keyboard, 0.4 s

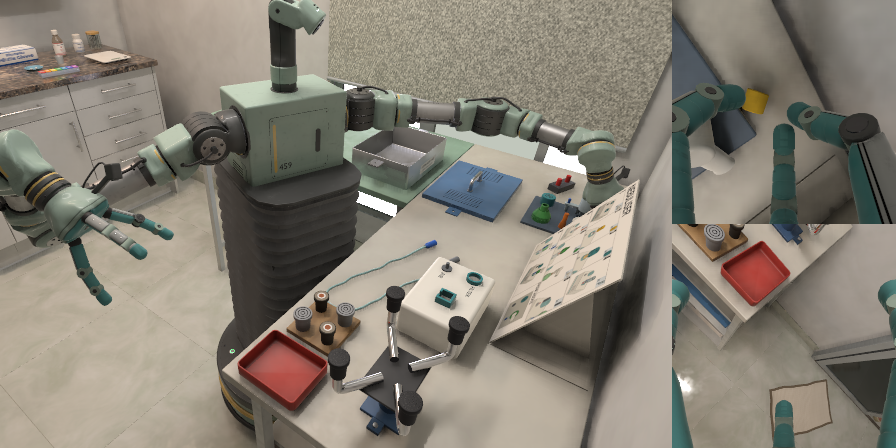R -305 450 530, 76 62 -22, -24 -5 -97, 142, tips 0 -82 147, 71 41 147, -71 41 147. L 770 632 951, 45 89 -11, 74 -43 -51, 27, tips 0 12 147, 35 -21 147, -11 -6 147. Base. Camera 705, 2 57 82, 100 -4 0

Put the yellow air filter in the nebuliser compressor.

L> a1 f30 e1 x1
